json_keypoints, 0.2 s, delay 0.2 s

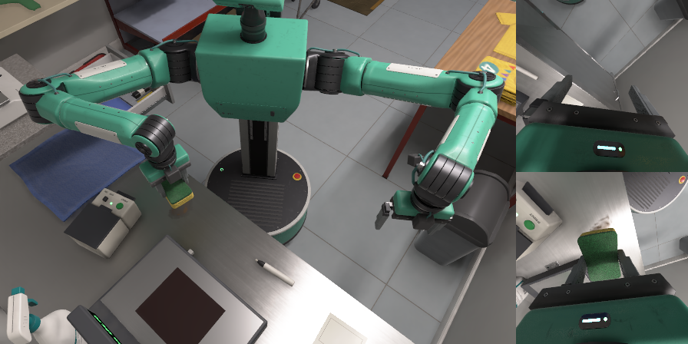R 501 -160 453, 0 -1 -100, -70 72 0, 58. L 575 425 494, 0 0 -100, 0 100 0, 110. Base. Camera 956 127 1229, -56 -7 -83, -12 99 -1
{"right": {"points": [501.7, -158.8, 573.1, 528.5, -187.6, 453.2, 473.9, -131.7, 453.0]}, "left": {"points": [574.7, 425.2, 613.5, 574.5, 489.6, 493.2, 574.6, 359.6, 493.8]}, "base": [0.0, 0.0, 0.000]}

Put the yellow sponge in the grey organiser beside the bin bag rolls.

{"right": {"points": [501.7, -162.0, 572.8, 528.2, -190.3, 452.8, 474.2, -135.0, 452.7]}, "left": {"points": [574.7, 421.8, 614.8, 574.5, 486.5, 494.7, 574.6, 356.5, 495.0]}, "base": [-18.3, -26.1, -0.141]}
